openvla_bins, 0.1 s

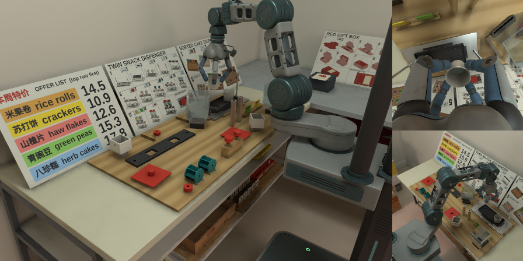R 80 -230 1417, -5 88 47, -100 -7 3, 48, tips 0 -33 157, 34 0 157, 0 35 157, -34 0 157. Base. Camera 607, 2 -89 -45

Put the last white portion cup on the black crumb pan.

129 142 136 127 132 128 53 128 128 128 128 128 128 128 128 128 128 128 128 128 128 128
